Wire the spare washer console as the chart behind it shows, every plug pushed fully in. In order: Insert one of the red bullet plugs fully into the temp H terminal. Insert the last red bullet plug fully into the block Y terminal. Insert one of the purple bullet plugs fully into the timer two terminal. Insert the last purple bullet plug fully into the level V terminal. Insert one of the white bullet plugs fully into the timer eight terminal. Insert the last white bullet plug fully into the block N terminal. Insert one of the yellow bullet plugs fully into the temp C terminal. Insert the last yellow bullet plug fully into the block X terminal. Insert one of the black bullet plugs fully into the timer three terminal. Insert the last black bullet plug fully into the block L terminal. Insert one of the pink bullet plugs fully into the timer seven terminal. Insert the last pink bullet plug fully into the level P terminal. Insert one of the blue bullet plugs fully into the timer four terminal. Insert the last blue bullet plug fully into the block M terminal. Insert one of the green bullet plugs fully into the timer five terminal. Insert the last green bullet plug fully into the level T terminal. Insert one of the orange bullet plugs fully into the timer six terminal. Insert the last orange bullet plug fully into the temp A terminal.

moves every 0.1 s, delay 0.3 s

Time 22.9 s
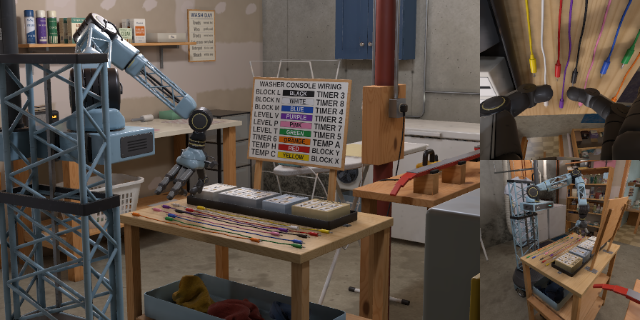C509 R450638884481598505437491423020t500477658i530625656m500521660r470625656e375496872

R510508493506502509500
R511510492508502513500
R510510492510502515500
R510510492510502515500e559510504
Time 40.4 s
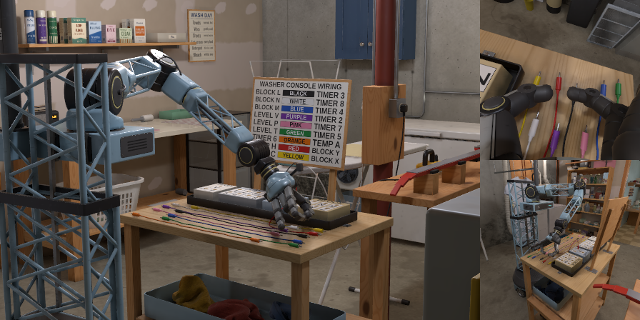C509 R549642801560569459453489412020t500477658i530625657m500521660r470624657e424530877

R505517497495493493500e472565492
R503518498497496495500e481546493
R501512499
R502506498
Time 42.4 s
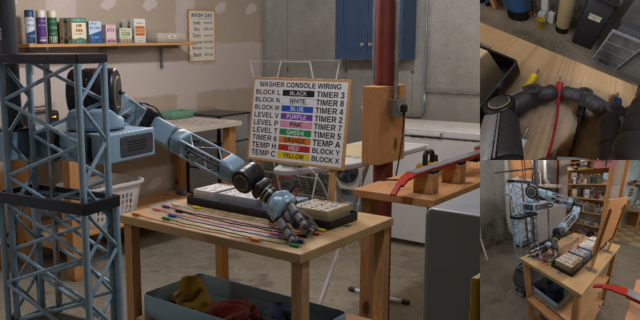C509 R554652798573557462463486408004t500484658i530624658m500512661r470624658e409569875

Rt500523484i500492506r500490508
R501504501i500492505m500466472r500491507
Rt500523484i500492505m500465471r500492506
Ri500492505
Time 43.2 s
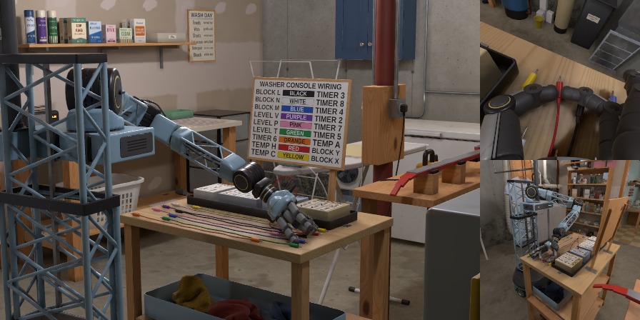C509 R554652798572557460463484409003t500485658i530606671m500512661r470617664e410567876

R500499501i500496502r500492506
R500493501
R499486501
R499477500r500494504
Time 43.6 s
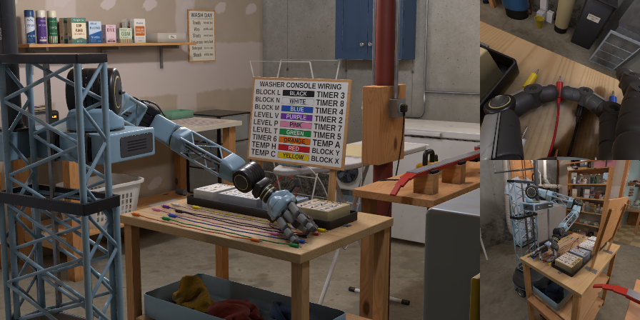C509 R554652798572557461463484409003t500485659i530598675m500512661r470617664e410567876

R498473500t500520486i500498501m500467475r500496502
R498475500t500517488i500495502m500472479r500495503
R499482501t500514491i500494502m500476484r500492505
R500491500t500512493i500496501m500481488r500492505
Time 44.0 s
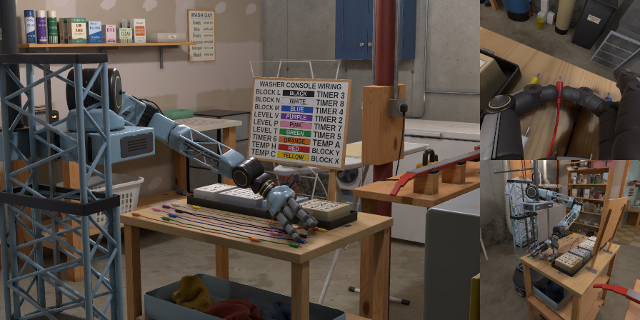C509 R554647799573557462463486408003t500485659i530595677m500512661r470609669e408566876

Ri500500499r500496502
Ri500503499r500501499
hold
R500499500i500504499r500500499
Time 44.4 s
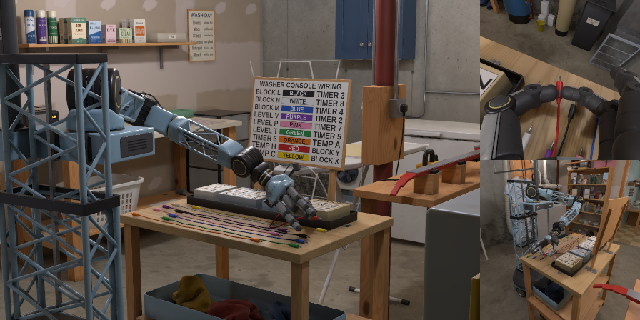C509 R553639799573557462463486408003t500485659i530589679m500512662r470602674e407560878

R500494502
R501488504r500497501
R501483506502501503500r500495502
R502481506505502507500e522446504
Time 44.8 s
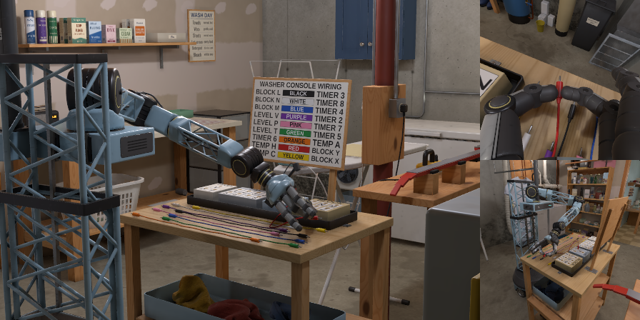C509 R553639799573557462463486408003t500485659i530593677m500512662r470602674e408560878

R503480506507503511500t500513492m500479486r500496502e532433501
R503482505509503513500e535434496
R503481507510503514500e535434492
R503481508510504515500t500515490m500476483e535438488
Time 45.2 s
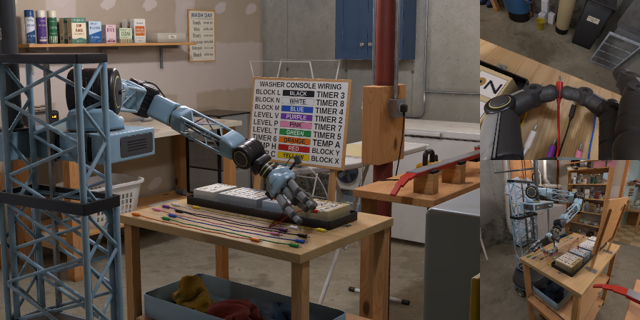C509 R554633801570561463462488408003t500485659i530594677m500512662r470597675e411548879

R503481509511504516500t500517488m500473480e535439484
R503482509511504516500t500519487m500470477e538441479
R504483510511504516500t500521485m500467474e537449477
R505484513511504516500t500523483m500464470
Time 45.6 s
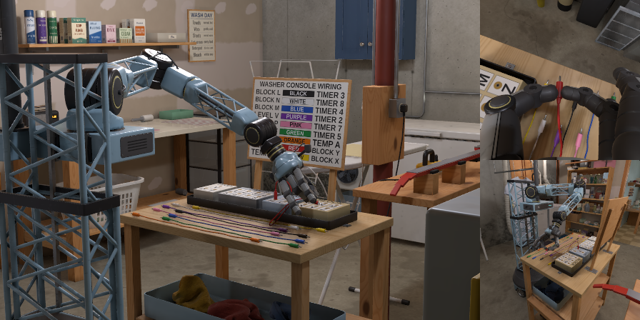C509 R554626804556577469460492409003t500485659i530594677m500512662r470595676e424523876

R505487515511504516500
R505490516511504517500
R505492517511504517500
R505494518512504516500
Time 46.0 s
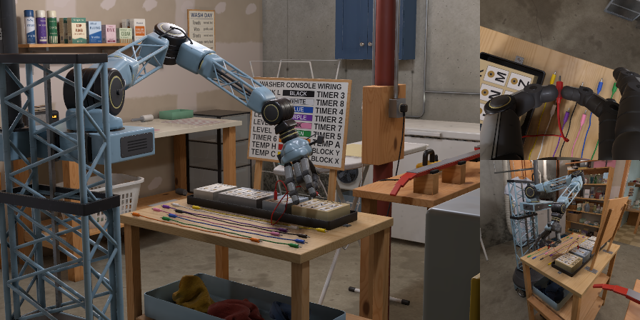C509 R555619808537590479456497410003t500485659i530594677m500512662r470595676e438503868

R505496519512504516500
R505498519512504516500
R505501520512504516500
R505502520512504516500
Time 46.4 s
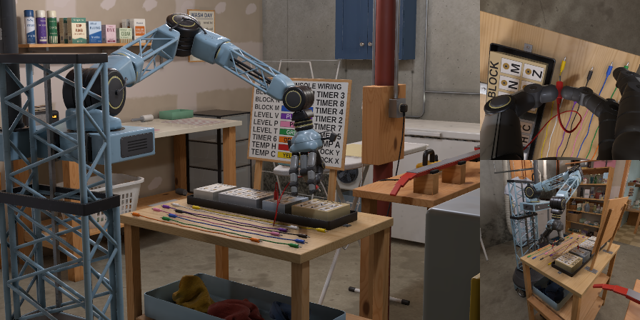C509 R556616814518598489452499412003t500485659i530594677m500512662r470595676e450496861

R505503520512504516500
R505505519512504516500
R504508519512504516500
R504510519512504516500
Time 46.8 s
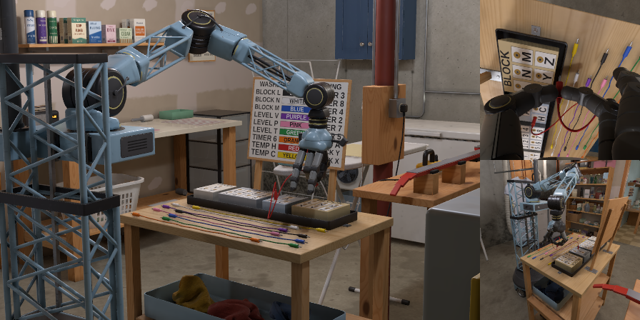C509 R558615823494600506446502416003t500485659i530594677m500512662r470595676e464495852

R504513517512504516500
R504516515512504516500
R503519511512504514500
R502521508510503512500
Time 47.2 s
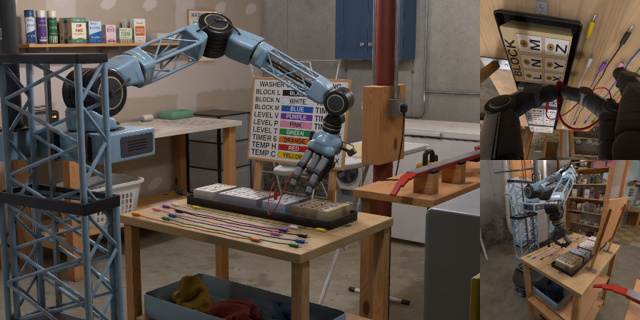C509 R559617830474594521440502420003t500485659i530594677m500512662r470595676e478499842

R500520506507502508500
R500517504t500522484m500465472r500499500
R499510503t500520486i500499500m500468476
Rt500517489i500496501m500472481r500495502
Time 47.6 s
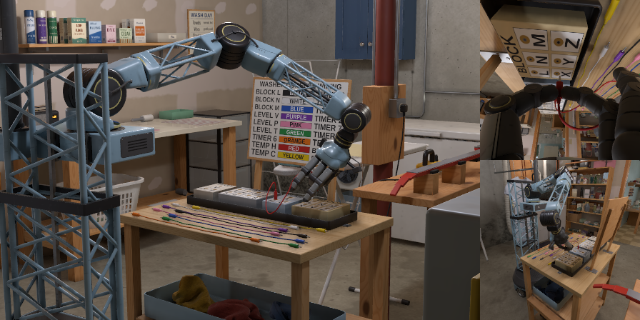C509 R561622835458584536436501423003t500485659i530594677m500512662r470595676e491508831

Rt500514491i500495502m500477485r500494502
Rt500513493i500498501m500480487r500497501
Ri500501500r500501500
Rt500513492i500503499r500504499
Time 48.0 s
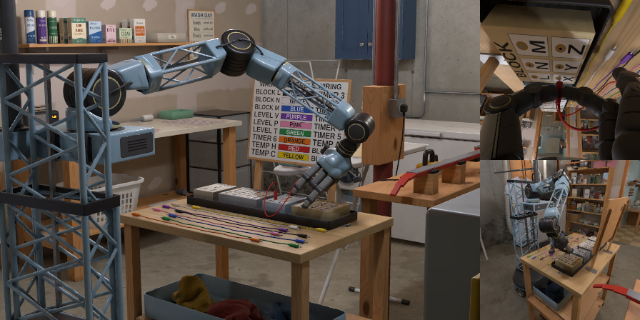C509 R561627836456581538436501423003t500485659i530592677m500512662r470593677e493512829

hold
Ri500503499m500479486r500502499
R499499501
hold
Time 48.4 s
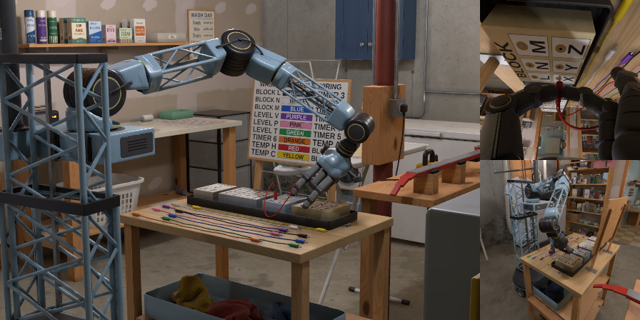C509 R561627836456581539436501423003t500485659i530591678m500512662r470592678e493512829

hold
hold
hold
R501503500500500501500
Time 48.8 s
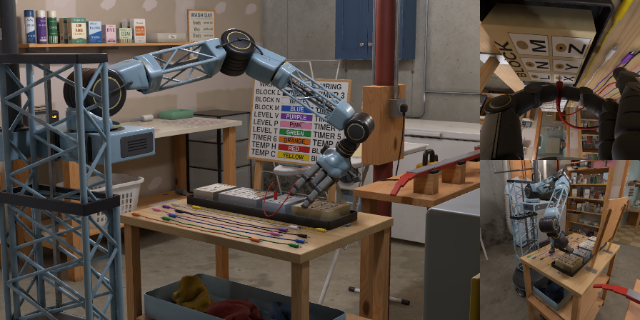C509 R560627837456581539436502423003t500485659i530594677m500512662r470593677e493512830

R502506500499500502500
R502509500
R501509500
R500507500
R500506500
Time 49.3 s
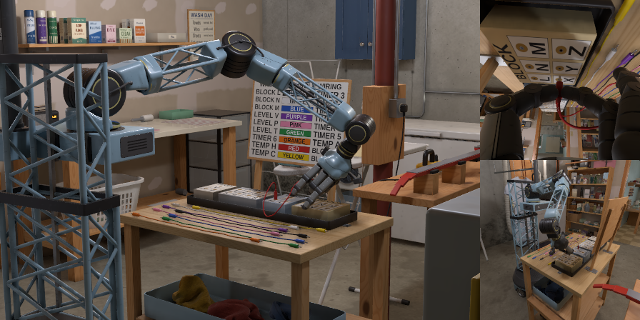C509 R561628837455581538436500423003t500485659i530594677m500512662r470594677e494513829

R500504500
R500504499
R500503499
R500504500
